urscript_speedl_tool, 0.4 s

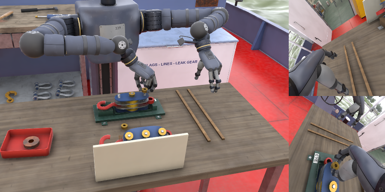R 26 627 1040, 0 100 0, 99 0 -14, 18, tips 15 30 124, 24 63 125, 6 64 125, -10 43 56, -22 42 51. L 280 591 1043, 1 100 -2, -48 2 88, 96, tips 16 12 123, 24 -106 124, 7 -106 126, -10 -40 66, -21 -39 60. Base. Camera 734, 2 54 84, 100 -4 0

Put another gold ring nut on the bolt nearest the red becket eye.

speedl(in_tool([0.000, 0.000, 0.005, 0.00, 0.00, 0.00]), a=5) # right
rq_move(246) # right
set_thumb([0.000, 0.000, 0.000]) # right
set_index([-0.002, -0.004, -0.002]) # right
set_middle([0.000, 0.000, 0.000]) # right
set_ring([0.000, 0.000, 0.000]) # right
set_little([0.000, 0.000, 0.000]) # right
speedl(in_tool([0.000, 0.000, 0.000, 0.00, 0.00, 0.00]), a=5) # left
rq_move(0) # left
set_thumb([0.000, 0.000, 0.000]) # left
set_index([0.000, 0.000, 0.000]) # left
set_middle([0.000, 0.000, 0.000]) # left
set_ring([0.000, 0.000, 0.000]) # left
set_little([0.000, 0.000, 0.000]) # left
set_base([0.000, 0.000, 0.000])
